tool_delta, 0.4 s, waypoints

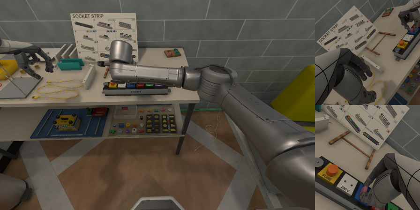R -149 440 558, -1 100 0, -2 0 100, 6, tips 16 34 134, 17 64 136, 7 49 67, -12 47 60. L -461 317 452, 0 100 0, -32 0 -95, 33, tips 15 -26 134, 26 -76 135, 7 -75 135, -11 -43 71. Base. Camera 1370, 0 75 66, 100 0 0

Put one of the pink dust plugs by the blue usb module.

R500500500500500500507t499496500i499506499m500500505r500499505 L500500500500500500499t500500500i500500500m500500500r500500499 B500500500
